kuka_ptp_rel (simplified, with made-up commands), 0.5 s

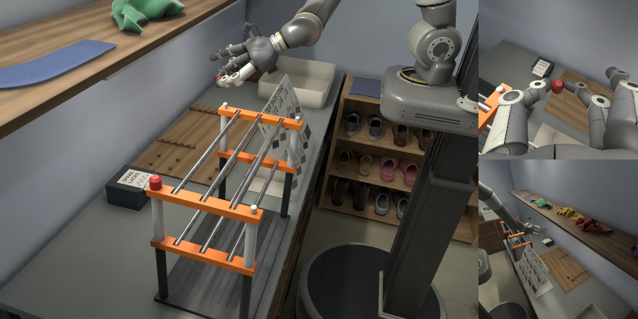R joints -13 16 8 135 13 -31 87, 620 204 374, 78 27 -57, 38 -92 8, 19, tips 0 -22 175, 30 95 176, 0 20 178, -30 95 176. Torso joints 913. Base. Camera 262 1267 820, 22 -81 -54, -95 -30 5

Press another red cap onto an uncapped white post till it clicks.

PTP_REL {A1 -19.07, A2 -2.48, A3 -2.00, A4 -0.33, A5 36.91, A6 -6.46, A7 -17.68}
GRIP(4.5)
SET_thumb({thumb_x 0.0, thumb_y -2.2, thumb_z 1.4})
SET_index({index_x 0.0, index_y 0.1, index_z 0.1})
SET_middle({middle_x 0.0, middle_y 3.9, middle_z 1.4})
SET_ring({ring_x 0.0, ring_y 0.9, ring_z 0.2})
